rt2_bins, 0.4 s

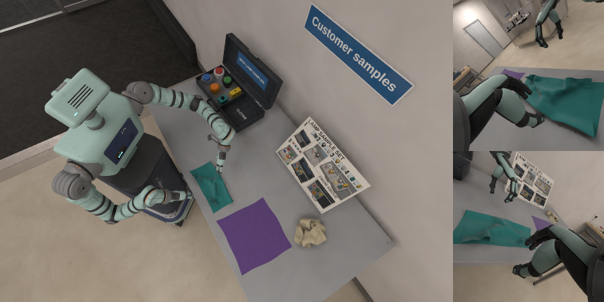R 379 -69 106, 3 27 -96, 95 28 10, 44, tips 12 11 105, 18 68 105, 3 68 105. L 472 136 106, -16 -11 -98, -38 92 -4, 44, tips 13 -11 104, 18 -68 105, 3 -68 105. Base. Camera 696 -250 1207, -18 40 -90, 93 37 -2

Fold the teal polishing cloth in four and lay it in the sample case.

0 139 145 127 145 154 91 114 128 128 128 128 128 128 128 128 128 140 123 128 123 158 139 113 128 128 128 128 128 128 128 128 128 128 128 128
